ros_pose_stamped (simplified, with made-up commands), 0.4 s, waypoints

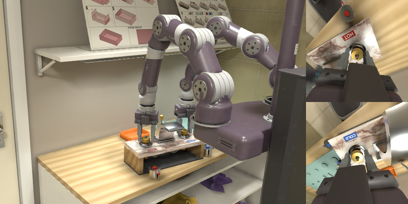R 408 -14 126, 0 0 -100, 26 97 0, 44. L 421 188 126, -1 0 -100, 67 74 -1, 44. Base. Camera -652 937 686, 78 -56 -29, -58 -82 4
right_pose: {position: {x: 0.4077, y: -0.0141, z: 0.1264}, orientation: {x: 0.131, y: 0.991, z: 0.000, w: 0.001}}
right_gripper: {position: 0.0439}
left_pose: {position: {x: 0.4215, y: 0.1884, z: 0.1258}, orientation: {x: -0.361, y: -0.933, z: 0.003, w: 0.004}}
left_gripper: {position: 0.0441}
base: {forward: 0.0000, left: 0.0000, turn_left: 0.000}

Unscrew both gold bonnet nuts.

right_pose: {position: {x: 0.4072, y: -0.0139, z: 0.1260}, orientation: {x: 0.540, y: 0.842, z: -0.001, w: 0.001}}
left_pose: {position: {x: 0.4214, y: 0.1887, z: 0.1258}, orientation: {x: -0.721, y: -0.693, z: 0.006, w: 0.003}}
base: {forward: 0.0000, left: 0.0001, turn_left: 0.000}
